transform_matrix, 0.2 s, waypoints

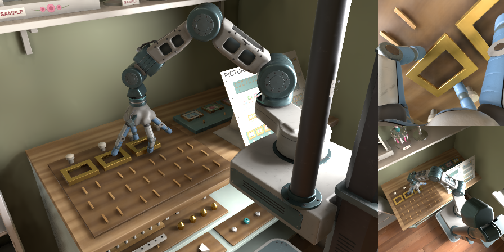R 543 253 35, 0 0 -100, 100 1 0, 78, tips 0 -48 157, 112 0 148, 0 49 157, -116 0 145. Base. Camera -375 694 645, 72 -51 -48, -59 -80 -4
matrix: -0.008 1.000 0.002 0.543 1.000 0.008 0.001 0.253 0.001 0.002 -1.000 0.035; gripper: 0.078; thumb: 0.000 -0.048 0.157; index: 0.112 0.000 0.148; middle: 0.000 0.049 0.157; ring: -0.116 0.000 0.145
base: 0.000 0.000 0.000

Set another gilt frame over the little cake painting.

matrix: -0.008 1.000 0.002 0.551 1.000 0.008 0.000 0.199 0.000 0.002 -1.000 0.071; gripper: 0.064; thumb: 0.000 -0.045 0.157; index: 0.114 0.000 0.146; middle: 0.000 0.043 0.156; ring: -0.116 0.000 0.146
base: 0.000 0.000 0.001
